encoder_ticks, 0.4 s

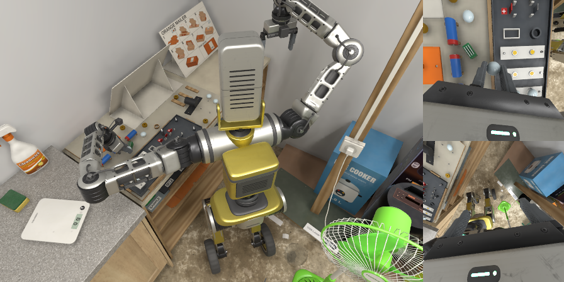R joints 164 43 -122 89 -39 115 -137, 317 -250 438, 0 0 -100, 0 -100 0, 110. L joints 64 111 -73 112 -62 70 -69, 297 444 98, 18 -36 -92, -90 -43 -1, 28. Torso joints 379. Base. Camera -552 229 1088, 61 -13 -78, -27 -96 -6
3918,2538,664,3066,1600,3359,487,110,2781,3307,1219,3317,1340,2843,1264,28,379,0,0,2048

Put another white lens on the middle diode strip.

3918,2538,665,3064,1600,3359,487,110,2783,3396,1124,3409,1354,2830,1062,0,378,0,0,2048
